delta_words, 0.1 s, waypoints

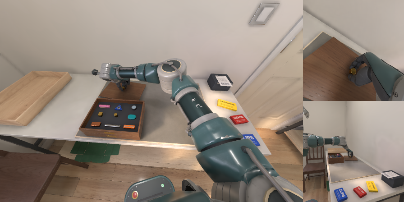R -198 478 531, 1 100 -1, 27 0 96, 13, tips 15 32 124, 24 61 125, 7 60 125, -10 41 58, -21 40 53. Base. Head -14 49. Camera 516, 0 76 65, 100 0 0

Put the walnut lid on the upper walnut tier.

R left 1 up 17 away 1 tipaway 0 close 12t501514496i498492498m500493497r500500500l500501499 B500500500 E501500
